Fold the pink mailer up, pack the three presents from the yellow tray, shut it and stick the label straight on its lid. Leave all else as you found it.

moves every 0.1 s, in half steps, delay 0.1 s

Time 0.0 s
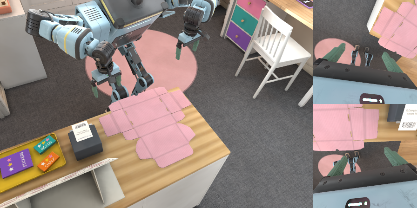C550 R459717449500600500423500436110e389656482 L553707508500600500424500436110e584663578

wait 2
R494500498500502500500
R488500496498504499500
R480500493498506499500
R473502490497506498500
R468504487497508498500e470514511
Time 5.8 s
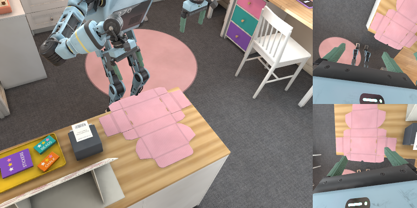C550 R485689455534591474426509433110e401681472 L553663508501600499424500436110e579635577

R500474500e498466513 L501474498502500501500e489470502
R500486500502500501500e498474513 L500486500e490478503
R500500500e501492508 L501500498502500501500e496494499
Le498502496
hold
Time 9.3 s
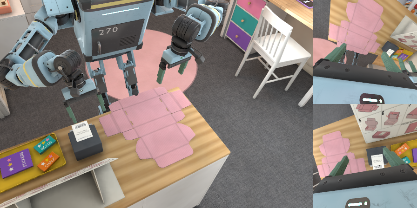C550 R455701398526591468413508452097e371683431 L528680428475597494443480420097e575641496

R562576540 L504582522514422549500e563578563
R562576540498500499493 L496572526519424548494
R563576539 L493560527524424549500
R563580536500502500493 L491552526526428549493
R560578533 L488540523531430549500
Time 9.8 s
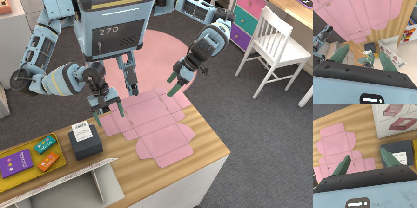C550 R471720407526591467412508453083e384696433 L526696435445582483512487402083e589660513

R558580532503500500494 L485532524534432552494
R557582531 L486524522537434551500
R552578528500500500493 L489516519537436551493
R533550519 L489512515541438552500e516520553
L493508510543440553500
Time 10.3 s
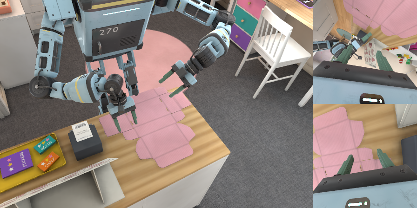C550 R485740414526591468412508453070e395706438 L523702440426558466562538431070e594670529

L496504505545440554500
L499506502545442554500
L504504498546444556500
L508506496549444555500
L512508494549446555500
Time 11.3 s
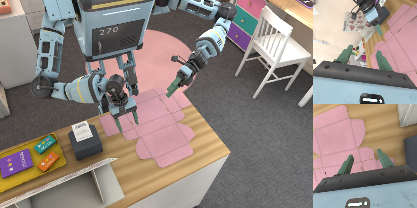C550 R485740414526591468412509453070e395706438 L528708438441534427491587548070e598663540

L531534491550444554500e497438463
L532542493550444551500e495456466
Re498494496 L532546496549442548500
L530550499549440548500
L526552504550438546500
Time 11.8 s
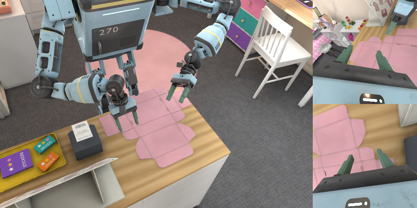C550 R485740414526591467412509453070e395705438 L537719436466547419426540554070e597651531

L527556510550438544500
L528556516549436541500e490506476
L526558522550432536500e492516480
L525556530551430529500e490516476
L524548535550428524500
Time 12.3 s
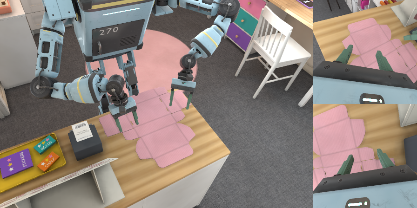C550 R485740414526591468412509453070e395706438 L544734441492574434400492504070e594652524

L527540542548424515500
L525526540544428507500
L517514527528454503500
L506504509510484500500
hold
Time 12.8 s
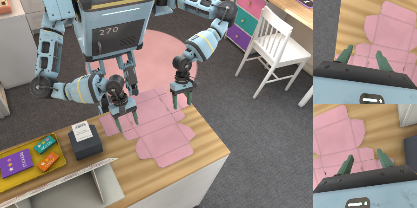C550 R485740414526591468412509453070e395706438 L549740449512591461412492453070e591652517

hold
hold
hold
R494556501 L502556501e494530491
R490604500 L503606502e486560482
R492588501 L501592506e488554486
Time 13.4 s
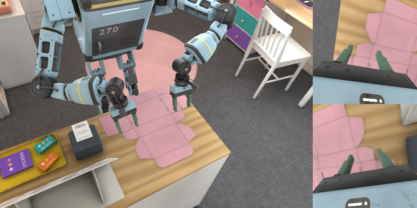C550 R483754414526591468412508454070e393709441 L550754449512591461412492453070e589659514

R498536499 L502538501499500502500
R498520503 L499520502
R499516502 L499516502
R500510500 L500510500
R500510500
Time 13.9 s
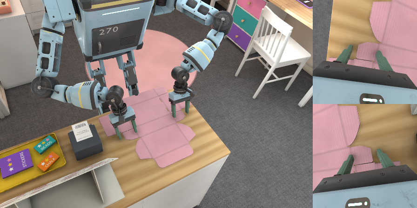C550 R483757414526591467412508453070e393710443 L550758449512591460412492453069e588663514

hold
hold
R511508505 L492506497
R519506511503498500500 L483506493
R522504514 L480504490
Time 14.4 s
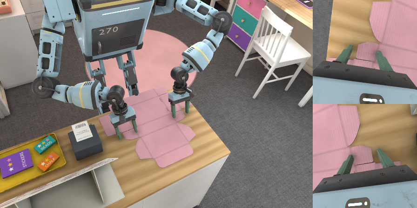C550 R484757415524591467412507453071e394711443 L549758449514591461412493453071e587663512

R520500510 L480500490
R513488507 L484488491
R506474502 L491474491
R503476492501506496500 L499476477499506502500e497478490
R499492487501512498500 L501490461499512502500e490482480
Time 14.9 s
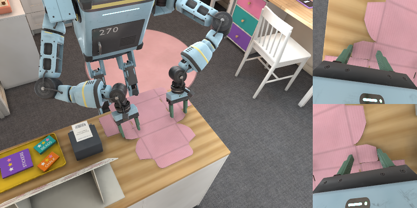C550 R487753415525591467411508456070e396710442 L547754444511591460411492456070e587661510

R499500484501514498500 L504498451499514502500e485490477
R500498483501514498500 L502500450500514500500
R500500483501512498500 L502498450500514500500
R500500483500512500500 L501500451499514502500
R500500483500514500500 L499498450499514502500
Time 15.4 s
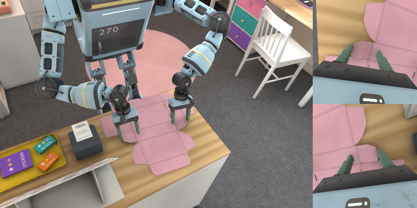C550 R485754410520591464406508468071e398710442 L548754431507591459406492467071e582659504

R500500483500514497500 L499498450499516502500
R502500484500514497500 L500498448499516502500
R502498484501514498500 L499500450499514502500e483514483
R501498481501512498500 L499500450499514502500
R501500481500512497500 L499500450500516503500
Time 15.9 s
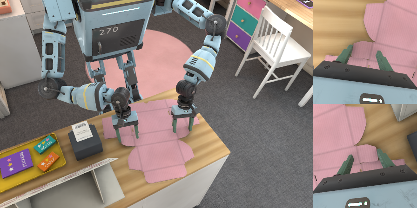C550 R484754405515591462402508480071e400711442 L550754418501591459402492480070e577661499

R500500483500514497500 L499500450500516503500
R500496483500514500500 L497498456499514502500
R507484490e515490489 L493486473
R514472498499502502500 L485474489500502497500
R518470503500500503500 L481472496501502496500
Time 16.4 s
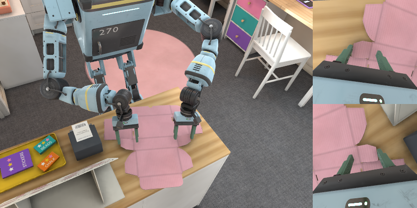C550 R485750402511591460401506488071e404709441 L549750410500591459401494488070e573661494

R515478503500500503500 L484480498
R497504500500500497500 L502506501500500503500
R478532496500500493500 L522532504500500507500e507520507
R475546497 L524546505e503530507
R484542498 L516544502e496530502
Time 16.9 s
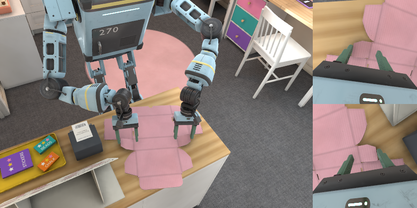C550 R483754402512591461401508488070e401711442 L551755410497591459401492488070e573663495

R500524500 L500524497499500502500e492516497
R513506502 L486506499
R520484502 L480484498
R519470501501500498500 L484470498
R520462502500498493500 L481462499498500506500
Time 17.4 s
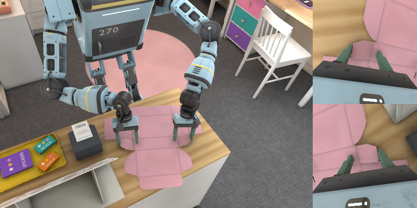C550 R486753402513591461401509488071e403711442 L549753410497591459401491488070e572663494

R519466504502498487487 L480466500498500513488
R518466503503500482500 L480468498499500519500
R519470504504500478480 L477472498499502522483
R526478504504500478500 L474478496496500522500
R535486506502500480490e502502504 L465486494498500520490
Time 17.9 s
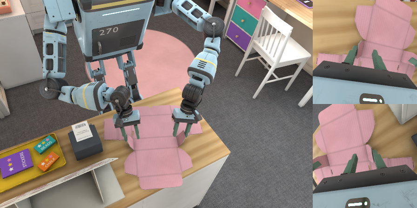C550 R490746403527589463404525489045e402711442 L543746409483589457404475488045e576662497

R541496505502500480500 L459498495498500520500
R541508505504498478495 L459510495496500522495
R537522507503498475500 L464522496497500525500e495538504
R533530506502500474494 L468528497496502526494
R525536503502500477500 L475536497497500525500
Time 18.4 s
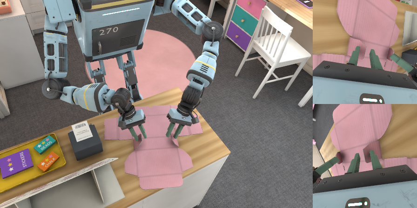C550 R501749404546582465411545489024e402715446 L533750408464582455411455490025e575671499

R518534503502500480500 L482536497499500519500
R509522501 L491522499497500510500
L497508500
R500504500
hold
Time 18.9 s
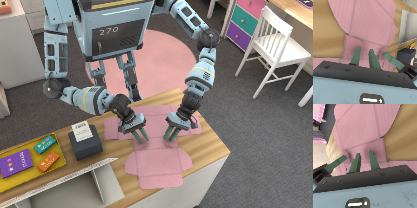C550 R503754405553577465416553490024e401717449 L531754408457577453416447490024e573679500

R498498499 L502498501501500498500
R490470497500500507500 L509468501503500492500
R478436496498500516500 L522436504503500482500
R463420493495500531500e508458454 L538420505503500468500e520398490
R451428499497500542500 L548430515508500459500e513392489
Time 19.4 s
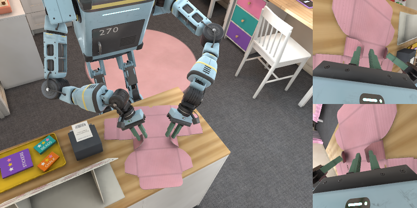C550 R497740404539584464408538488024e402712444 L537741409471585455408463489024e577665499

R449446532501500536500 L542446545505500466500e525412513
R453470572506498522509 L527472582504500481509e542440545
R455488593508498516500 L522490602502500487500e548460560
R454502598509498514510 L521502604501500488518e545476564
R452520596512498514500 L520520606503500490500e540492564
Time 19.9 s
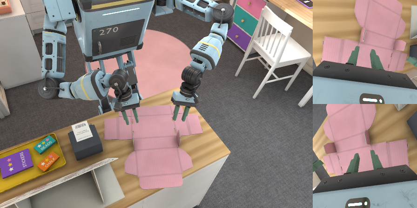C550 R485735425524592470403521488043e400711442 L544736432486589457403480488043e587650510

R456526592511498513509 L518522597503500490509
R457542590511498513500 L517540596503500490500
R462552583511498513509 L517552589503500490509
R470570565509498514500 L514570567503500490500
R480582545508498513509e486516527 L509582546501500491509e500550510
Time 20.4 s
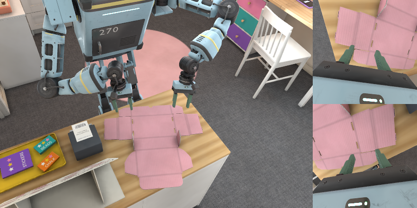C550 R475750446513597479401511488067e394718451 L548750455495591459401489488068e594656524

R488570523 L504572525e496542499
R495546506503500502500 L501546506500500497500
R499524502 L500522500
L500510500
L500510500
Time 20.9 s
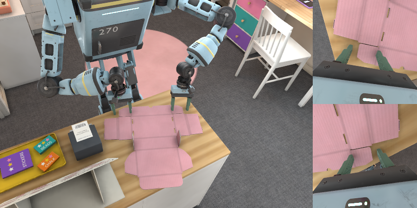C550 R474757448510597480401508488069e393720454 L549758457498591458401493488070e593663524

R500510500
R503510500 L498510499
R512508501 L488508496502502504500
R522504501501498496500 L476504495502504504500
R526502502 L470502493
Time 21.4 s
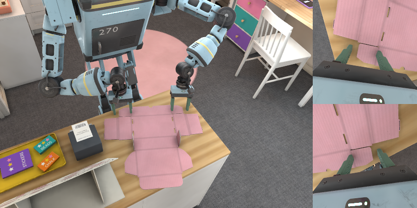C550 R476758448509598480401506487071e395720454 L546758457498591459401493489071e593663522

R522500501 L482500494499502504500
R517488500501500496500 L489486495
R513472499 L492472497
R512462501498500499500 L488464499500500500500
R513464502499500502500 L483466500e499478492
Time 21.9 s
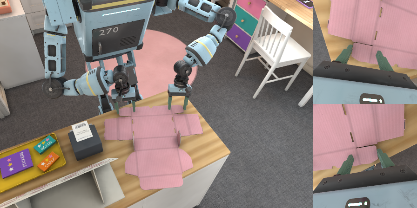C550 R479753448509598480401507487070e399720453 L544753456498591459401493489071e593661522

R519470501 L480470498500502497500
R517478500500500500500 L484480498
R498504499500500497500 L503504500500502503500
R478530496500500493500 L522532501500500507500
R475546497e448502507 L523546502500500507500
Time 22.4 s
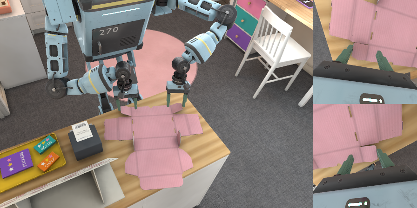C550 R479752448510598480401507487070e399720453 L544752456497591459401493490070e593660522

R484542498 L516542502
R500526500501500498500 L500526500
R515504503 L486504499
R520484502 L480484498
R517470500 L485470497
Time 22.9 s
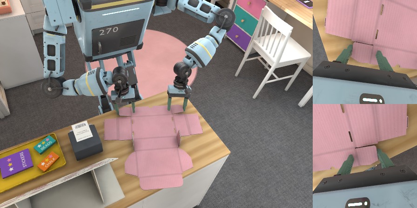C550 R479756448511598481401508487071e398720454 L544756456497591459401492490071e593663522

R520462502500500493500 L481464499500500507500e503476500
R520464502502500487487 L480464498498500513487e505476506
R520466502503498482500 L480468498499502519500
R520470502504498478477 L478470499498502523478
R526478504504500478500 L472478497496500522500
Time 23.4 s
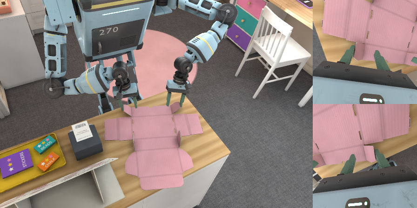C550 R484747449523596482403521487045e399720453 L539747456485589458403479490045e594658524

R535486506502500480490 L465486497498500520490
R541496505502500480500 L461498496498500520500
R541508505504500478495 L459510495499500522494
R537520507503500475500 L462522495497500525500
R533530506503500472494 L468528497496500526495
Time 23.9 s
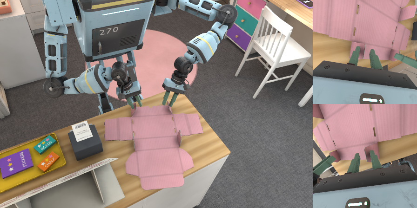C550 R495748450544589485410543488025e398722457 L528749454465582455410457491025e594662525

R524536505503500475500e470510521 L477536498498500523500
R518534503503500482500 L482536497499500519500
R509524501501500488500 L491524499
hold
hold
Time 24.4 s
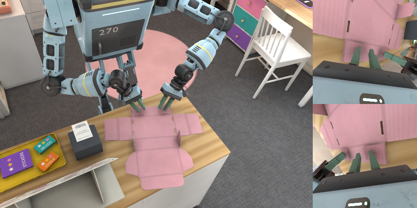C550 R498754451555583486416553489024e392724461 L525754454456578454415447491025e593668524

hold
R488468499500500510500 L510470503502500494500e506468502
R476436495499500519500 L524436505502500484500e511440505
R463422493495500531500 L539420504503500468500
R449428488494500543500 L552428503506500457500
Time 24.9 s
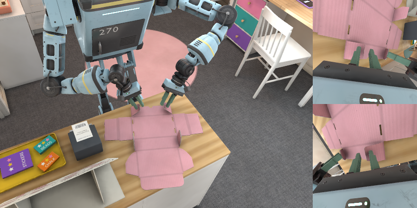C550 R493743450543589485410542488024e397721455 L529743455467583456409459491025e595658526

R443444463490502535500 L564446480504500464500
R439468438486502522522 L574472455502500477521
R434496425484502518500e456470466 L579496441503502482500
R435516423484502515536e443472473 L581516440502500484536e492504480
R436538429484502515500 L579538446502500484500e490524476
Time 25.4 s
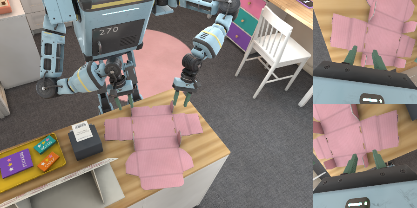C550 R474738432520594471402517486066e392713446 L551739442488590458402483490066e593649522

R441554438485504514529 L572558456502500484529
R454574454485504514500 L555574465500500483500
R467584471485502514529 L538584478502500484528
R482570487490500507500 L521572491
R495546496 L507546497e488524486
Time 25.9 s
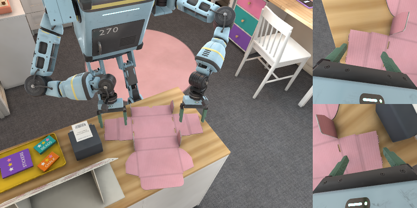C550 R465757423510591461401505487110e383714449 L563757435498591460401494490109e589660514

R499522502 L500522500498498499500
L497510500
R500510503
hold
R502510501
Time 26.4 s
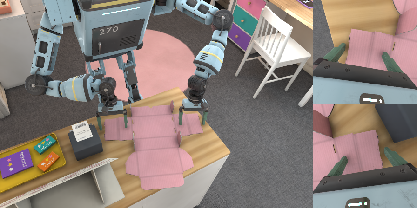C550 R465757423509591460401504486109e383713449 L563758435501591459401496490109e588661513

R507506500 L494506505500498503500
R514504498 L491504509500494503500
R518502498 L487502508
R522498501 L486498505
R517486500501498496500 L489484502
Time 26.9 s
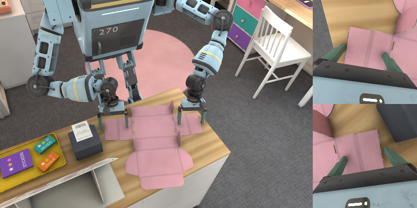C550 R467757424509591461401504487110e385714449 L561758436501591459401496487110e588661513

R514470501 L493470500
R512462501e512490484 L491462499500500500500
R513464502499500502500 L486464499501500498500
R520464502499500504500 L480464498501498496500
R520470502499500504500 L480472498501500496500e494478488
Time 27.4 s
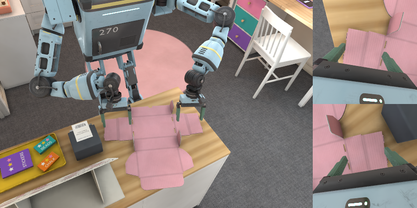C550 R471748424508591460401503486110e391713446 L557749436503591459401497487109e589656514

R496504499500500500500 L504506501502500501500
R466540495502500494500 L534540505500500507500
R464556496 L534556505
R480548498 L519548501
R502528501 L498528499
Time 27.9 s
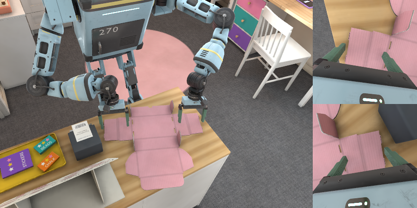C550 R467757423510591461401505486110e384714449 L562758436501591459401495487109e589661514

R516504502 L485504497
R519482504 L480482498
R518466503500500497500 L483466500e503478500
R522458504501498491500 L477458498499500509500e504472501
R524460505502498487488e504492488 L471462496499502514488
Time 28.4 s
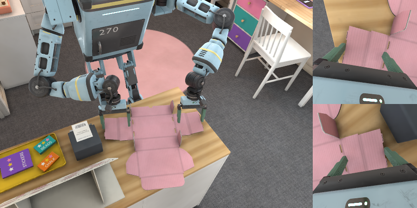C550 R469751423510591460401505487110e388714447 L560752436501591459401495486110e589657514

R525464506502498484500 L472466497498502516500
R528468506503498482474 L468472497498502516476
R534478505505498484500 L468482497498502516500
R535484503502500484475 L466486495498502516475
R533496506502500484500 L468496497498500516500
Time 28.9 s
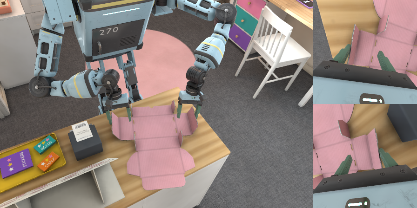C550 R476744424521590462402517487066e389713446 L553744435490590458402483487066e590654516

R531510508502500487474 L466510495498500513474
R533522506501500491500 L466522495499500509500
R532530503502498494483 L469532495499500504484
R528536503 L474536496
R522538504 L477536498
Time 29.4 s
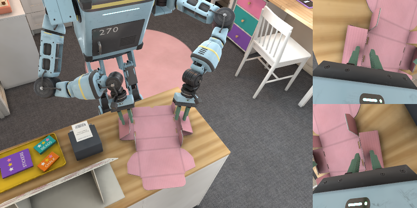C550 R484750425527589463404524486030e393716449 L545750434484589457404477487031e588660513

R512524504 L488524499499500502500
hold
hold
hold
hold
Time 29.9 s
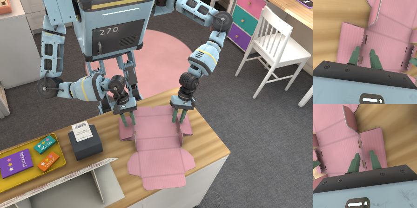C550 R485753426528589463404524486030e394717450 L543753434484588456404476487030e587663512

R487466498e491488486 L513468502e508470506
R472434494e482478477 L529434504
R454420492498502506500e478472472 L545418506502500494500
R447430491497502510500 L552430510503502490500
R462458495499500509500 L538456505501500491500
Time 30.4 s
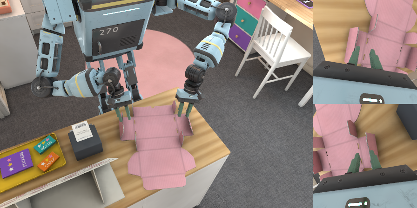C550 R476736424524589462403520486030e390712445 L553737435488589457403481487030e591651517

R481484496501500506527 L522484501501500496526
R488498496 L510500500
R490500497499500502540 L510500500500500500540
R490500500499500502532 L509500501501500498538
R493506500500500503540 L507506500500500497540
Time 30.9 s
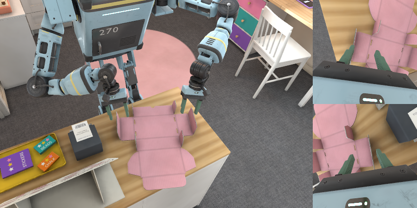C550 R473735424522590462403518486080e387711444 L556736436489590458402482487075e592650519

R509534501499500504530 L494534498501500496535
R525566503499500504500 L478566496502500494500
R532580503500500507500 L469580495500500493500
R529578504500500507500e529518514 L469578495499498494500e474546464
R521562505498500506500e520512510 L478562496501500496500
